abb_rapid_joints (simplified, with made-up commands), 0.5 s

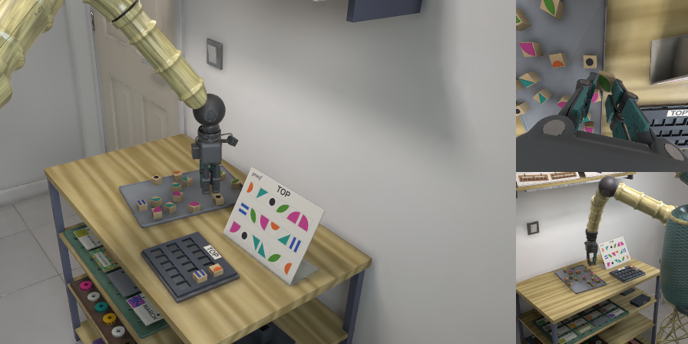R joints 119 -12 -29 101 -122 37 -2, 736 -370 91, 2 0 -100, -82 -58 -1, 25. Torso joints 701. Base. Camera -412 -933 825, 83 30 -47, 36 -93 4
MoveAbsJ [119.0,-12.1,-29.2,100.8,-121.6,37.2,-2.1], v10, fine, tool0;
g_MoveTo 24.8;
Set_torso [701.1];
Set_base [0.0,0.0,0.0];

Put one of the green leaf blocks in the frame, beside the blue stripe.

MoveAbsJ [125.0,-9.8,-25.1,117.1,-112.0,28.3,10.2], v300, fine, tool0;
g_MoveTo 15.0;
